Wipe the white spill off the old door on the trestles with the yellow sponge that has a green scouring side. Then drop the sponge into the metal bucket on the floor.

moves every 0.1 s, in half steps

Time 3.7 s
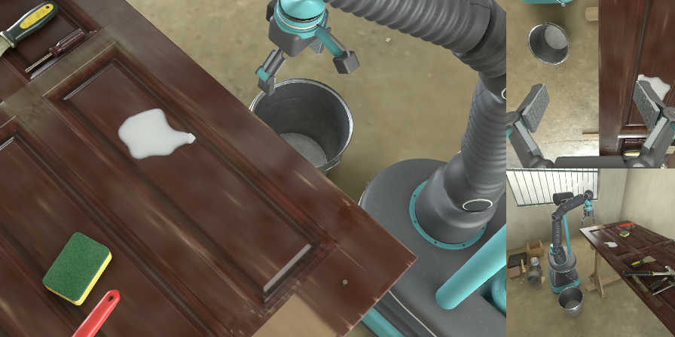C565 R522727401500600500429500429096e604719399

hold
R495502496498502499500
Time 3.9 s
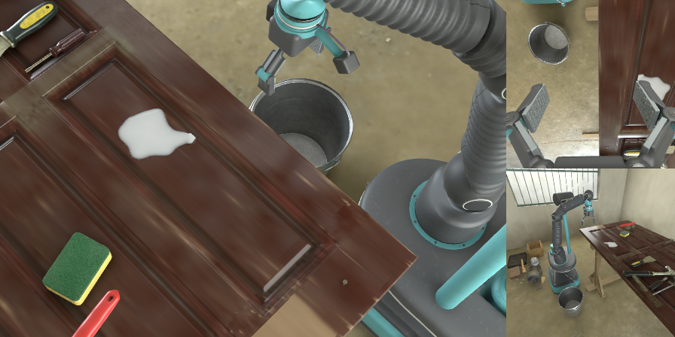C565 R522727400500600500429500429096e604719399

R485504488496508499500
R471510475492514499500
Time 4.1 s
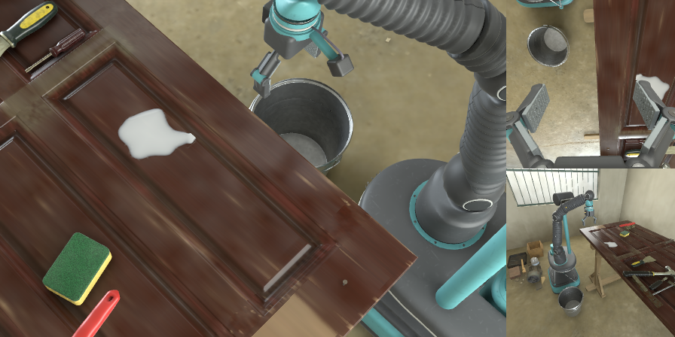C565 R519728399500600498427499432096e603719399

R458514464485522499500
R446518455484526498500
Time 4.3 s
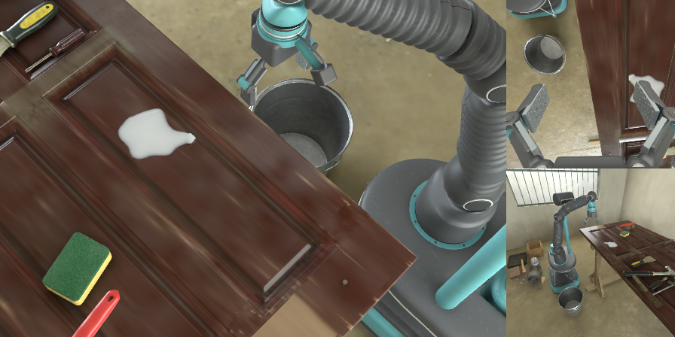C565 R514730394500600492421496439096e599720399

R439520450482530498500
R437520445480532497500
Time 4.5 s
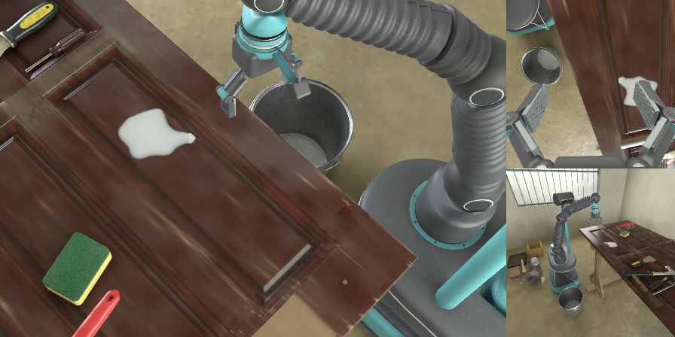C565 R508732389500599486414493449096e593722398

R436520447480532497500
R436520447480530497500
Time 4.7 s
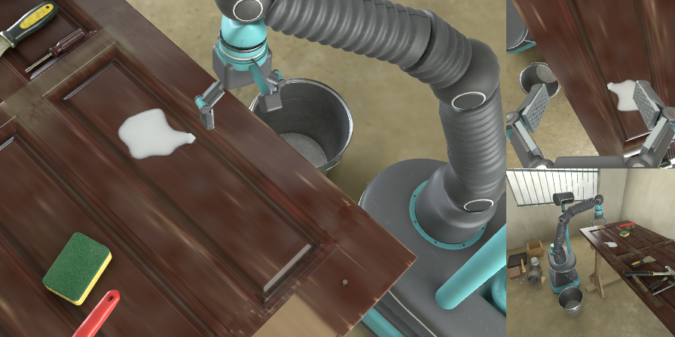C565 R501734383500598479409491460096e587724398

R436520447479530499500
R434520447479532499500
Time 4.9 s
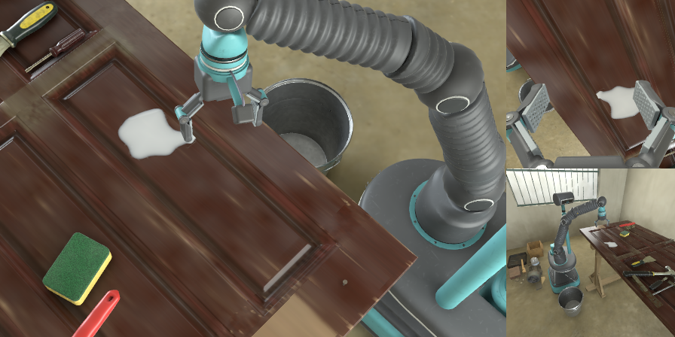C565 R494736377498596472405489471096e581726397

R436520447480532497500
R436520447480532497500
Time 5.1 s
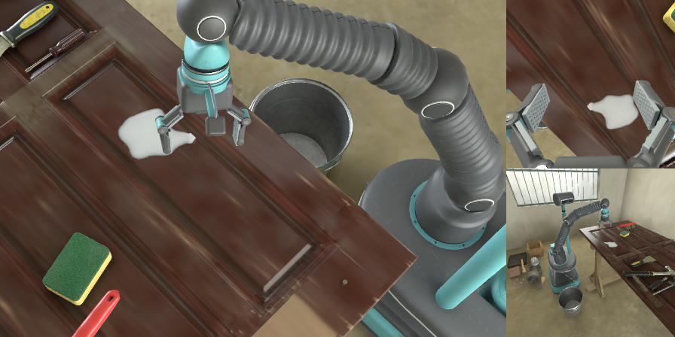C565 R487739371496594466402489483096e576729396

R436520447481532500500
R436520447481532500500
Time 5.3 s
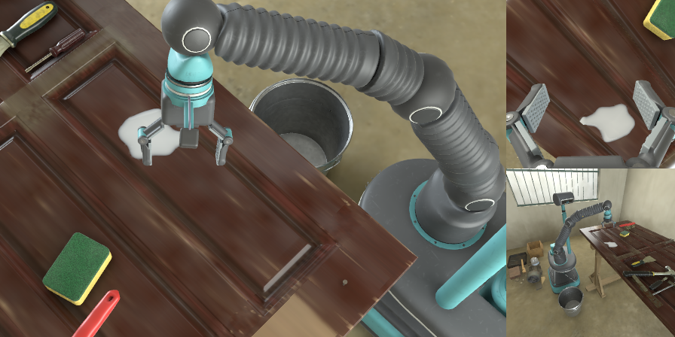C565 R480741366492591460401489496096e572731395

R434520447479532499500
R434518448479532499500
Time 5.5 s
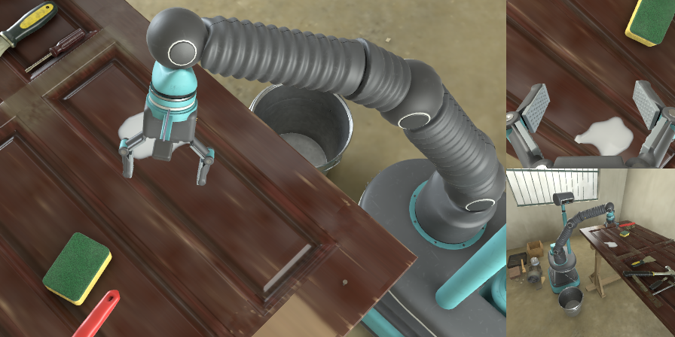C565 R473743360488588455401490509096e568733394

R435518449479530499500
R435518449479530499500
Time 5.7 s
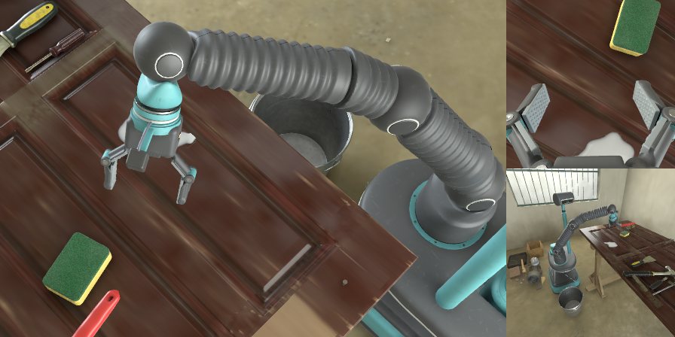C565 R466745354483585450402493520096e564736393

R434520448481532500500
R437518450481532500500
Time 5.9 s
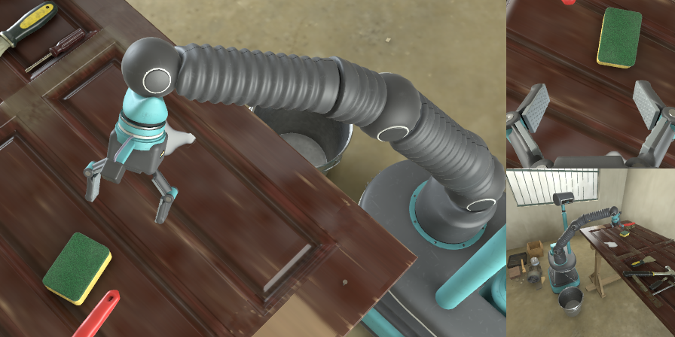C565 R459747349478582447405495532096e560739391

R442516454484528498500
R453512464485522499500
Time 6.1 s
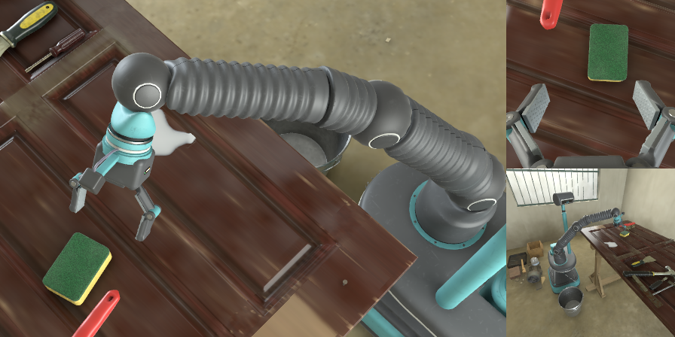C565 R453749344474579445409498541096e557741389

R465510473489516500500
R482504485493510502500
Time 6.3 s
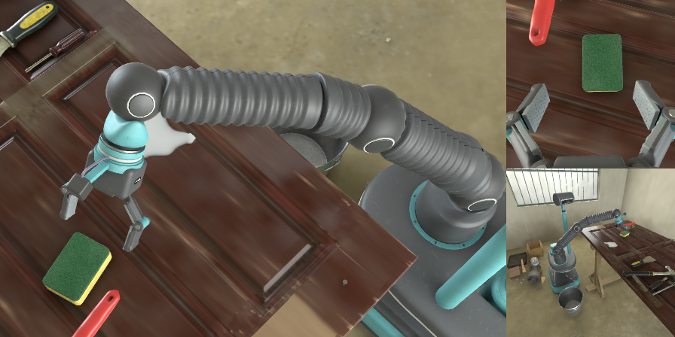C565 R450750341471577443411500546096e555743388

hold
hold
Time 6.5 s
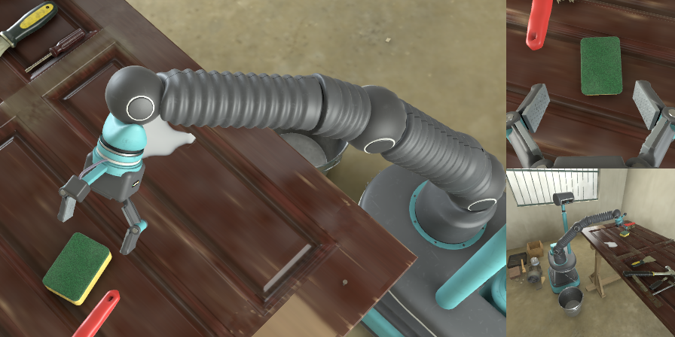C565 R450750341470576443412500547096e555743388

hold
R498500499
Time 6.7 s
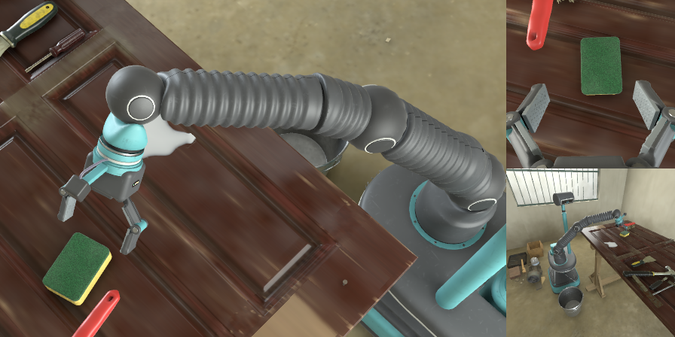C565 R450750341470576443412500547096e555743388

R493508495
R486520491
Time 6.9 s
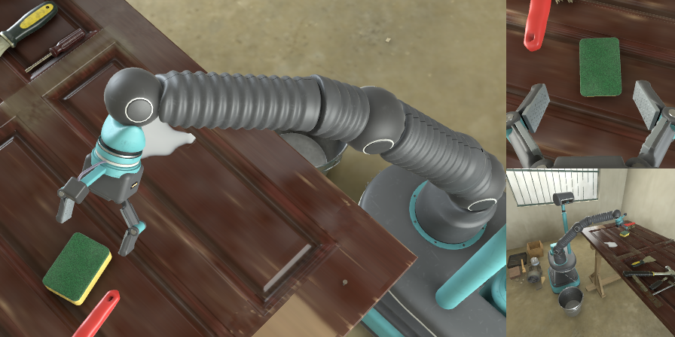C565 R449751341470576443412500547096e555744388

R478534484
R472544477
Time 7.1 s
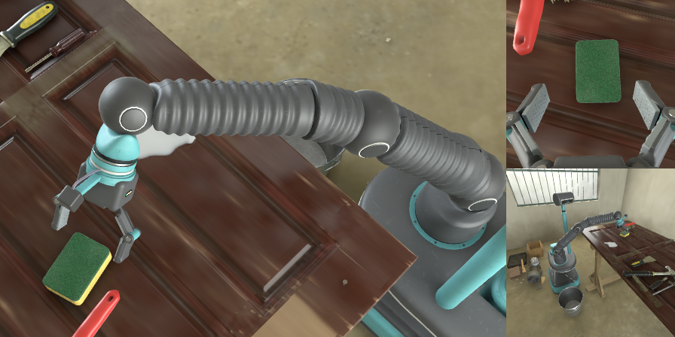C565 R446755338470577443412500547096e553745387

R470548477
R476540479
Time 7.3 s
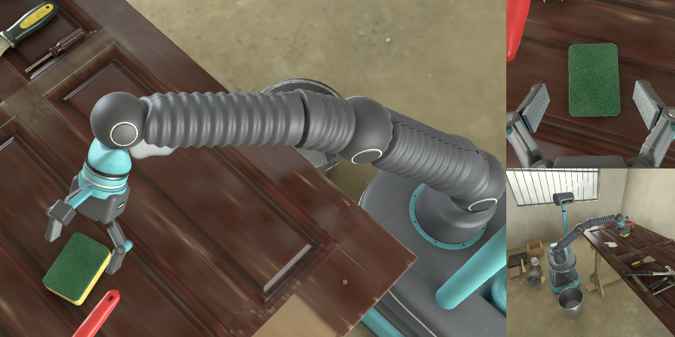C565 R443760336470577443412500547096e550748386

R483532481
R490524486
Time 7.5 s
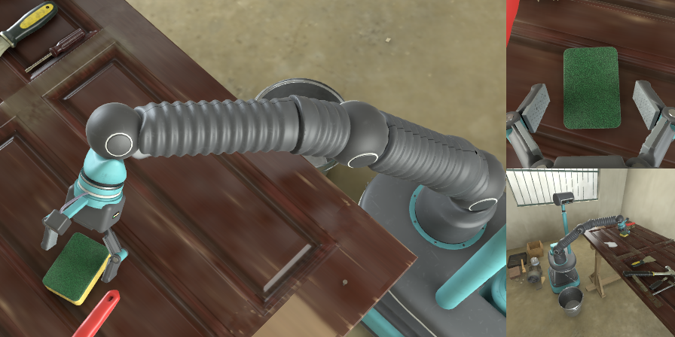C565 R441764334470577443412500547096e549749385

R496514494
hold
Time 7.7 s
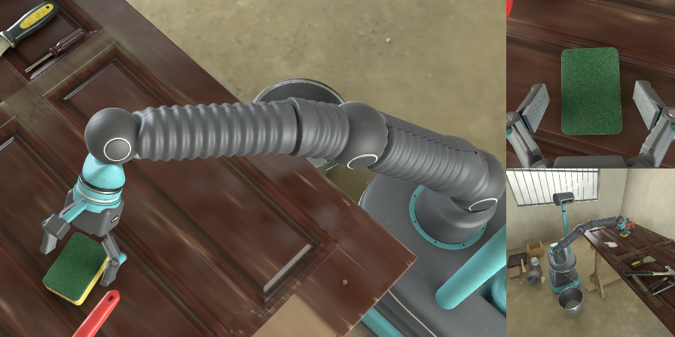C565 R441765333470576443412500547096e549750384

hold
hold
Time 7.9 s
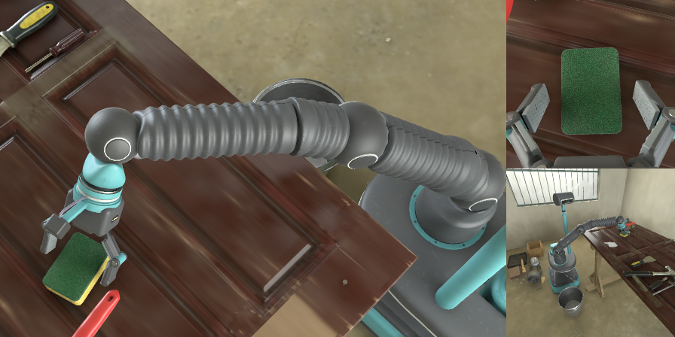C565 R441765334470576443412500547096e549749384

R500500500
R500500500500500500460
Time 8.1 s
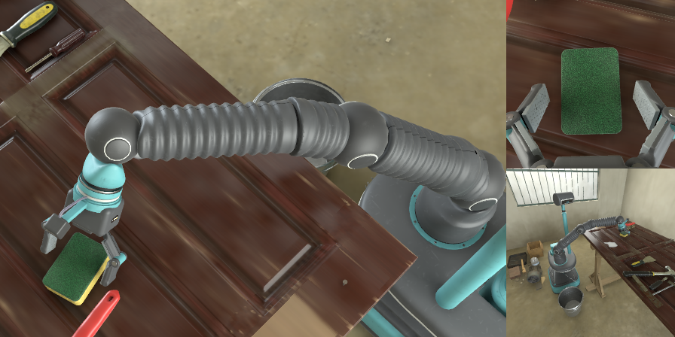C565 R441765334470576443412500547096e549749384

R500500500500500500460
R500498500500500500460
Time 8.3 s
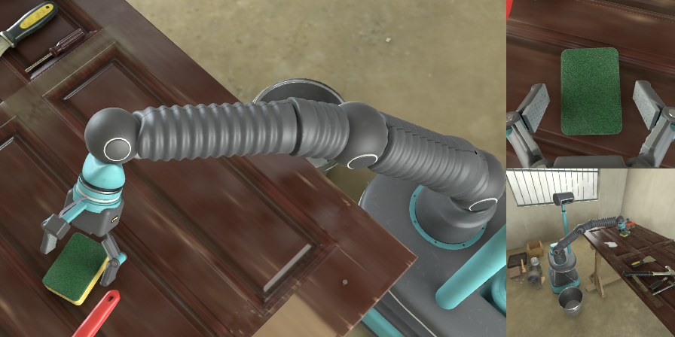C565 R441765333470576443412500547096e549750384

hold
hold
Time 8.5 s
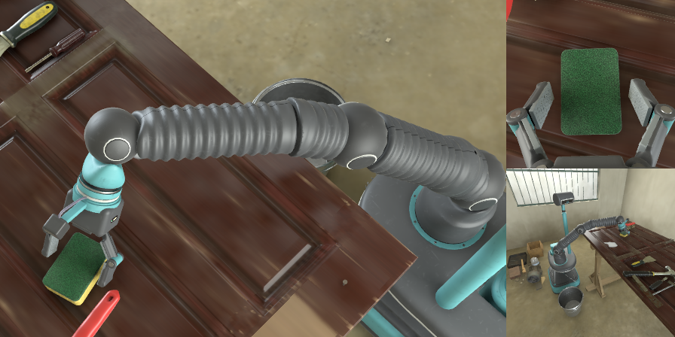C565 R441765333470577443412500547080e549750384

R502500501500500500460
R502500501500500500475
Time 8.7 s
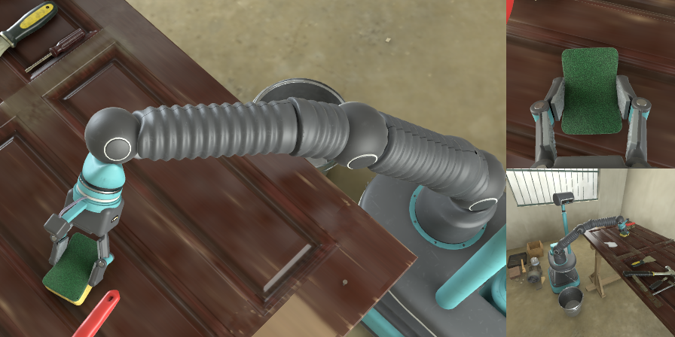C565 R441765334470576443412500547057e549750384

hold
hold
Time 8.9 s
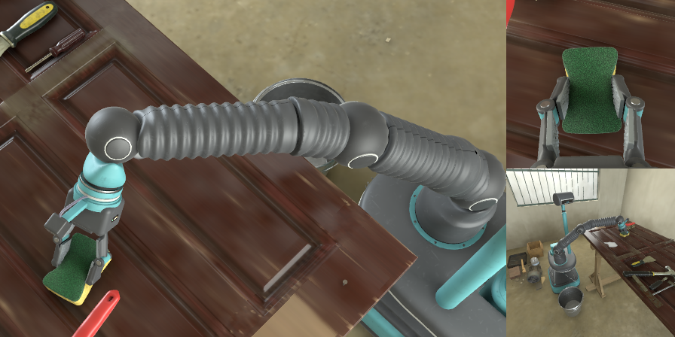C565 R441764334470576443412500547048e549749384

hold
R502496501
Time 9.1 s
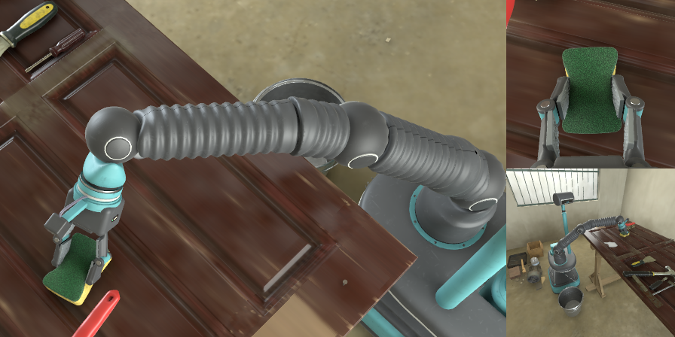C565 R441764334470576443412500547048e549749384

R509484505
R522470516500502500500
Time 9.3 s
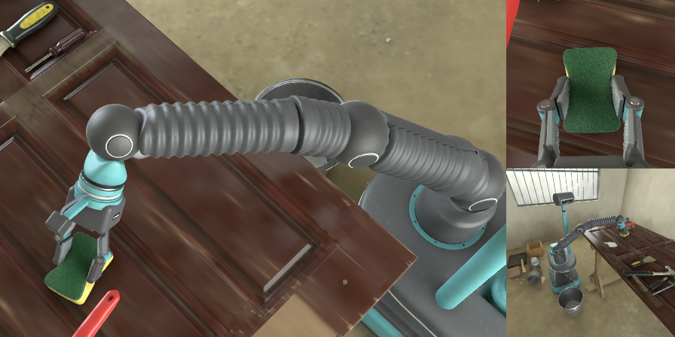C565 R442762334470577443412500547047e549749385

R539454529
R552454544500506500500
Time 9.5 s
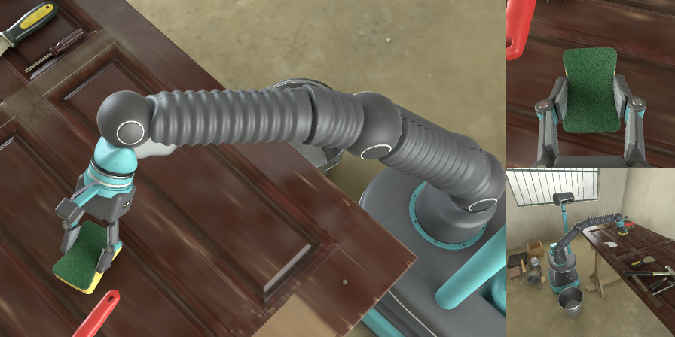C565 R447757338469576443412500548052e554745386

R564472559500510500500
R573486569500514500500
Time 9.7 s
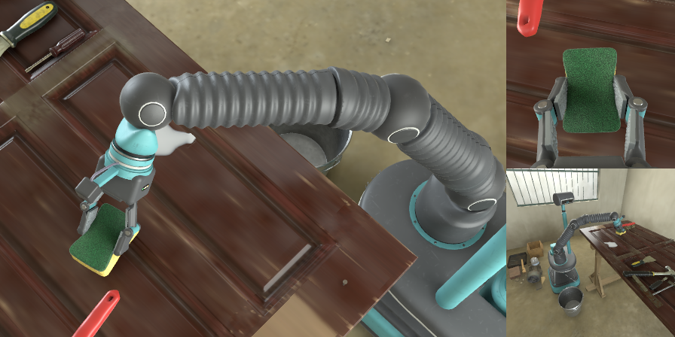C565 R454755345466576445414500552052e563737390

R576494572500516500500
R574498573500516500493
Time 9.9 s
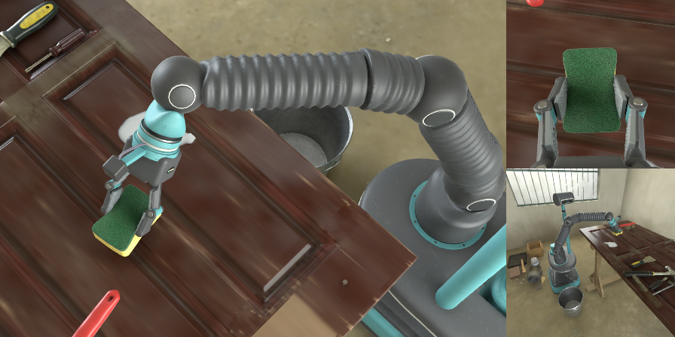C565 R462755352463576446418500557052e575729393

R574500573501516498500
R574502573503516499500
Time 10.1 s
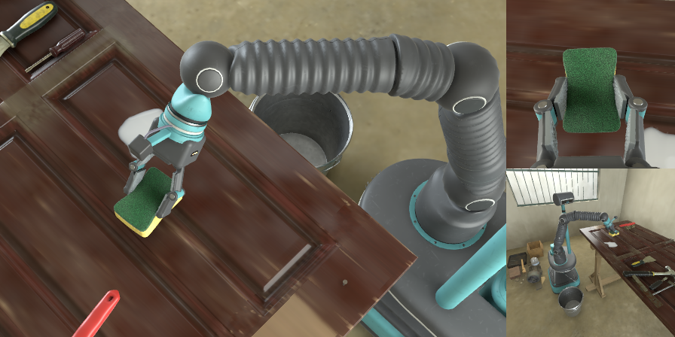C565 R470755360460576449421500562052e586724396

R574504573503514499500
R570510570501512498500
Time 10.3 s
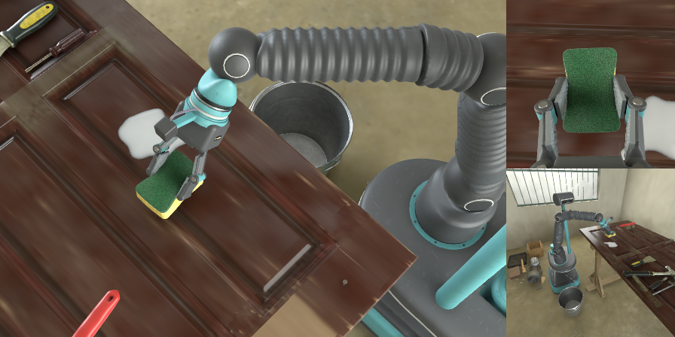C565 R478755368457576451425500566048e596721398

R564516563501512498500
R554518551501510498500
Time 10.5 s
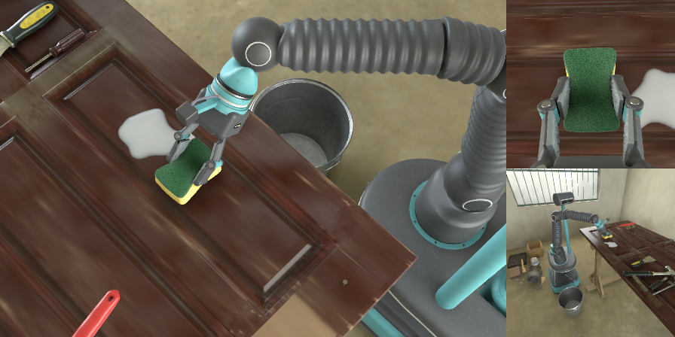C565 R484757375455576453428500569047e605719399

R538516537502506501500
R520512522
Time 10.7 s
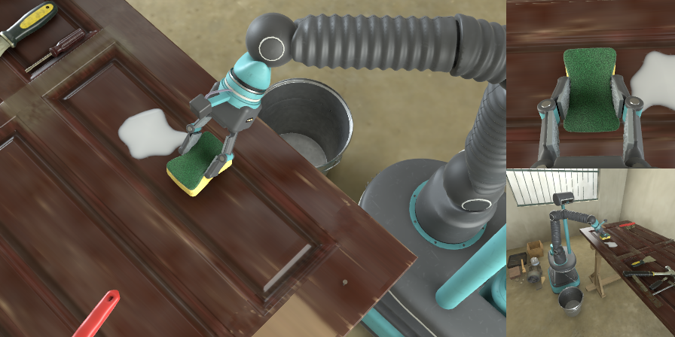C565 R488759378454576454429499570047e610718399

R507504509501502498500
hold
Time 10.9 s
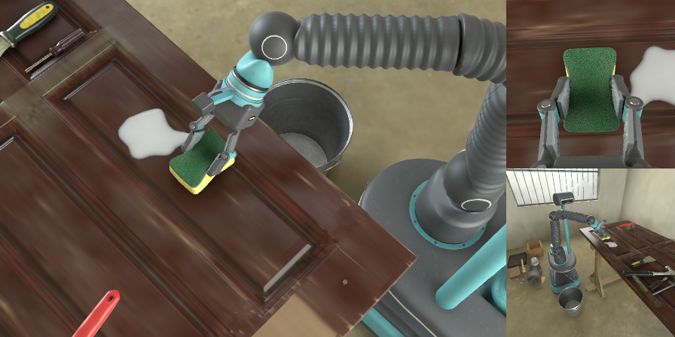C565 R488759379454576454429500571047e611718400

R501500498
hold
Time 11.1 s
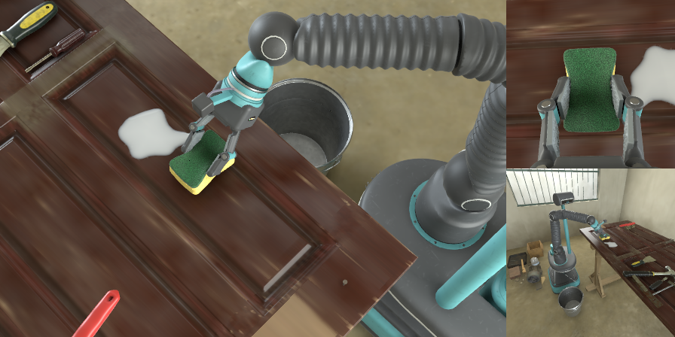C565 R488759378454576454429500571047e611718399

R499506502
R497520503
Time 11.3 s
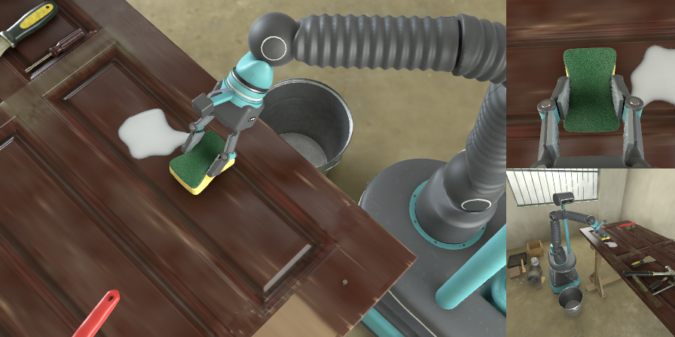C565 R488760379454576454429500571047e611718400

R490528511
R477528522
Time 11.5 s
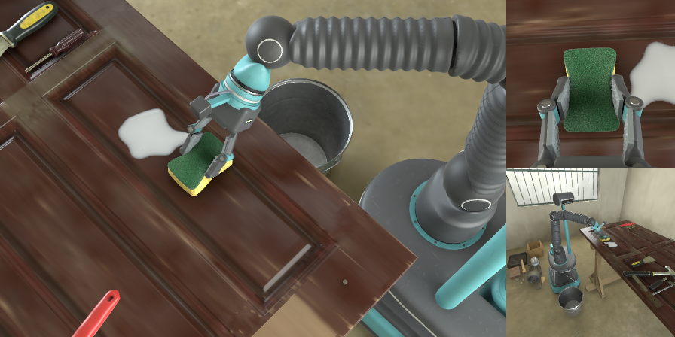C565 R487764380454576454429500571047e610718400

R467518533
R457510542
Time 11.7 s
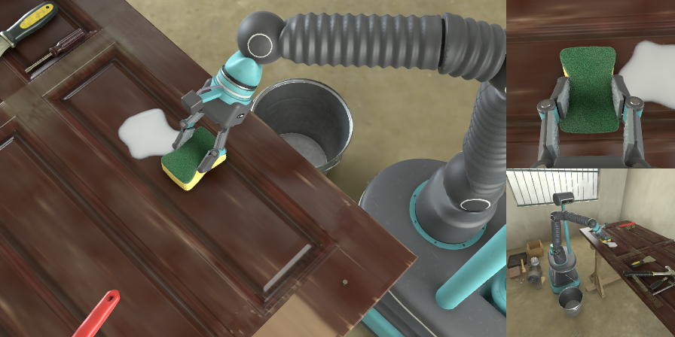C565 R483765384454576454429500571047e607719400

R451506548
R449504552
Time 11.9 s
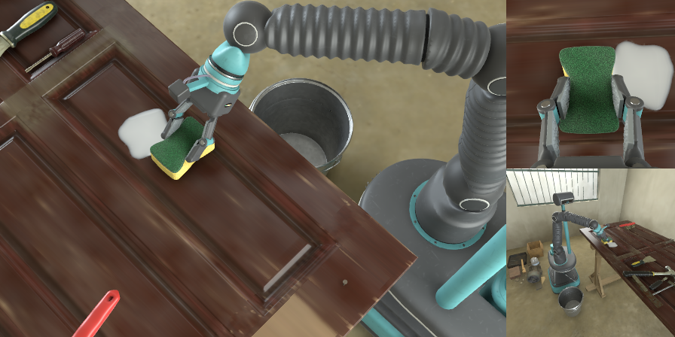C565 R478765389455576454429500570047e601720402

R449504552
R448504551
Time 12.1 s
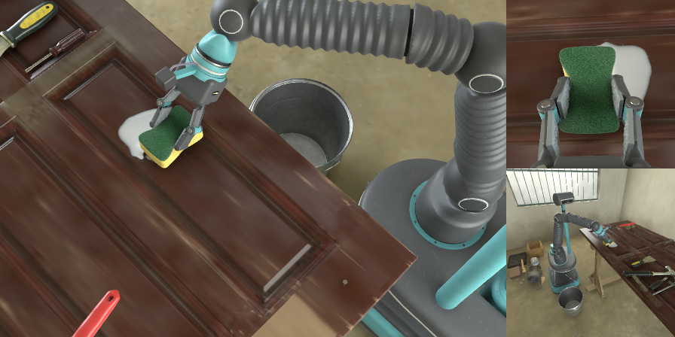C565 R473765394455576454429501570047e595721403

R448504549
R450504550
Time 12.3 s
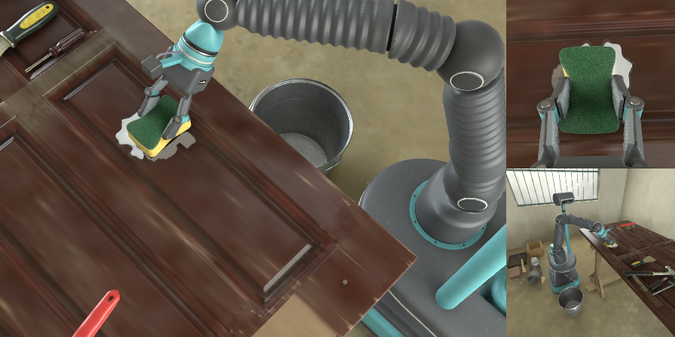C565 R467765399455576454429501570047e589723406

R453504549
R455504543
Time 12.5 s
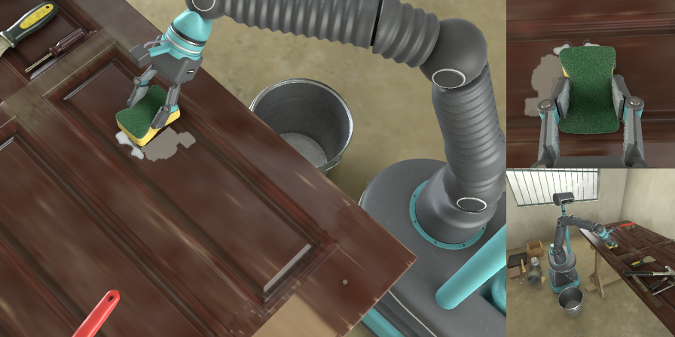C565 R463765404455576454429501570047e584725408

R458502529
R457502512
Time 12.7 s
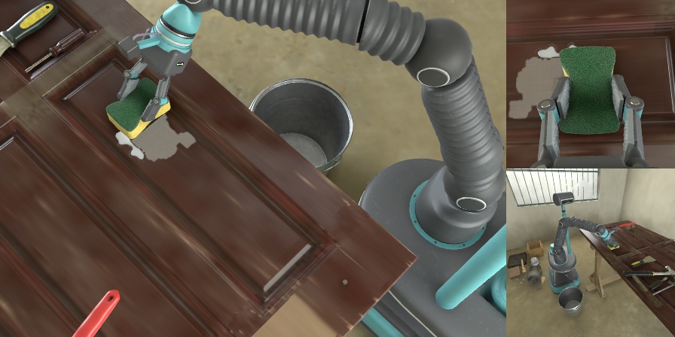C565 R458765407455576454429501571047e579728410

R464504489
R479504465
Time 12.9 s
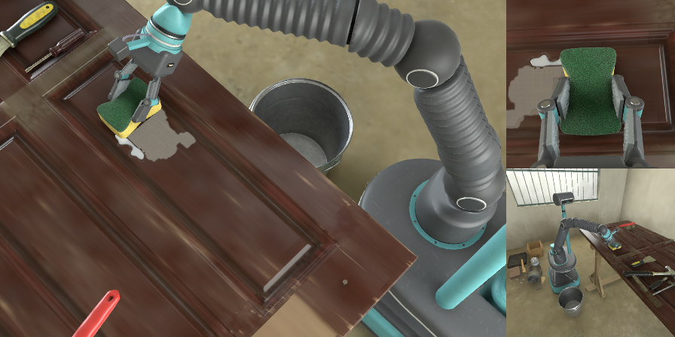C565 R455765405455576454429500571048e575730410

R502502452
R527502448
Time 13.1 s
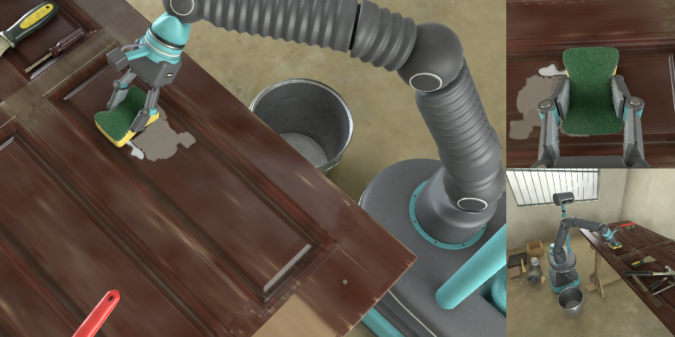C565 R456765400454576454429500571048e576729408

R544502448
R551502448
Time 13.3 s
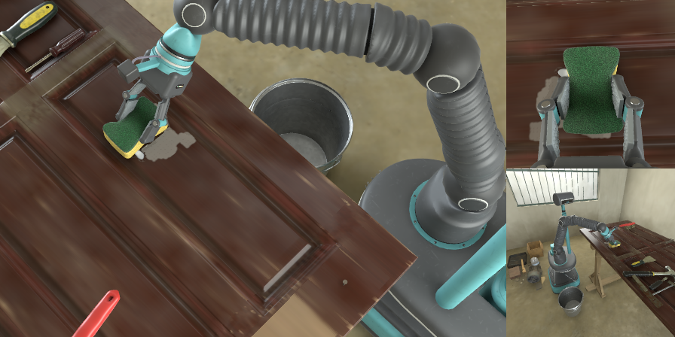C565 R461765395454576454429500571047e581726406

R552504449
R552504449
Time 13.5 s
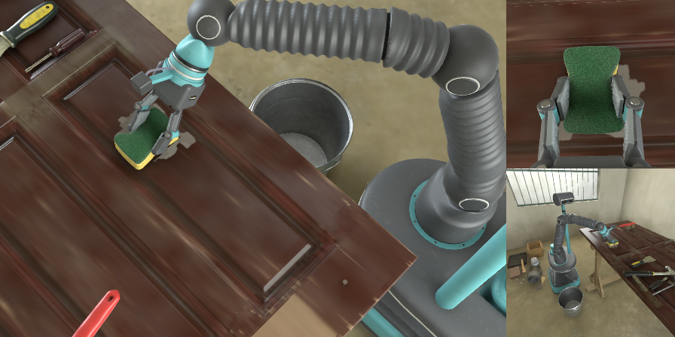C565 R466765389454576454429500571048e587724404

R551502448
R551500448
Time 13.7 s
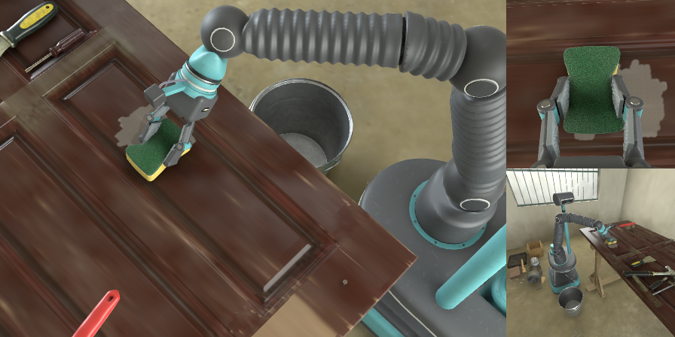C565 R471765384454576454429499571047e593722402

R550488454
R547470464
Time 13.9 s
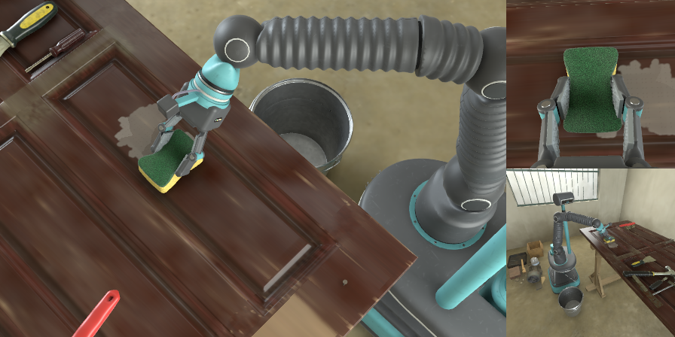C565 R476763380454576454429500571047e598720400

R539458476
R529460485
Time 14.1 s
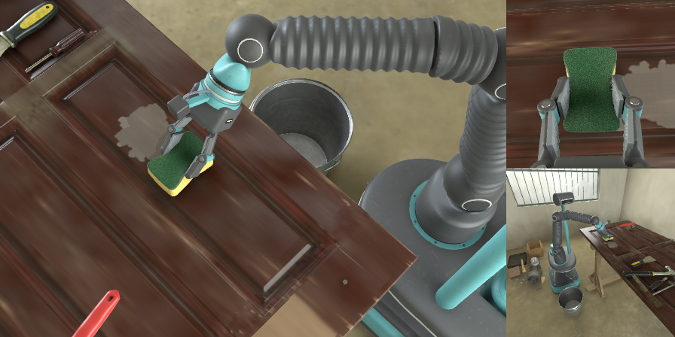C565 R480759377454576454429500571047e602719400

R518472492
hold
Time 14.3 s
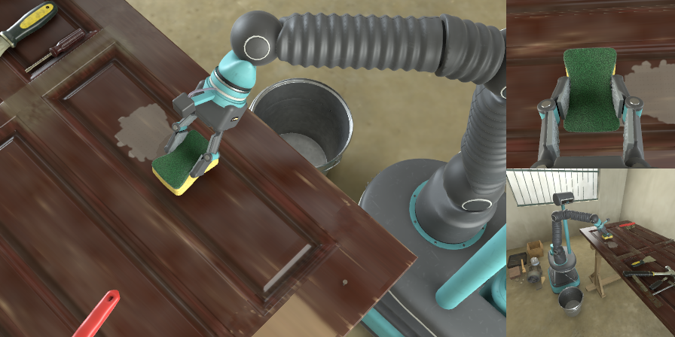C565 R482756377454576454429500571047e604719399

hold
R500500500
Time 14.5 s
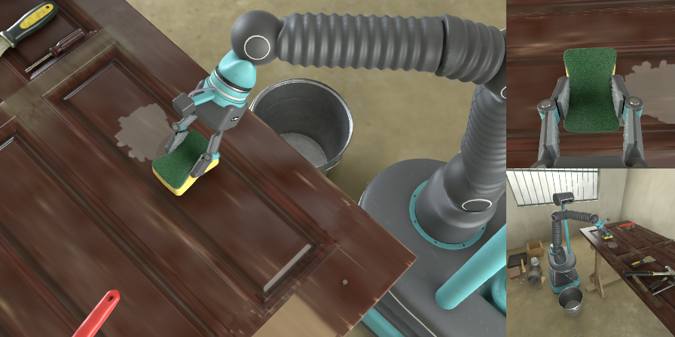C565 R482756377454576454429500571047e604719399

hold
R504498506
